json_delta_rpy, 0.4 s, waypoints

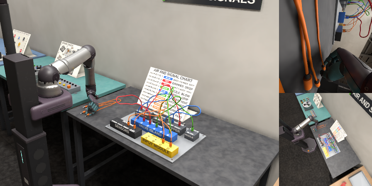R 377 85 812, -78 -12 -62, 15 -99 1, 9, tips 15 29 124, 15 64 125, 6 44 74, -10 40 66, -21 39 60. Base. Camera -660 -1316 1726, 68 61 -40, 67 -74 2

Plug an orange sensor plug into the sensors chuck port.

{"arm": {"position": {"x": 0.0, "y": 0.2, "z": -0.1}, "grip": 0.01, "thumb": {"thumb_x": -0.2, "thumb_y": 8.8, "thumb_z": 0.1}, "index": {"index_x": 0.1, "index_y": -6.7, "index_z": 0.1}, "middle": {"middle_x": -0.1, "middle_y": -0.1, "middle_z": 0.0}, "ring": {"ring_x": 0.2, "ring_y": 0.0, "ring_z": -0.2}, "little": {"little_x": -0.2, "little_y": -0.4, "little_z": -0.2}}, "base": {"forward": 0.0, "left": -0.1, "turn_left": 0.0}}
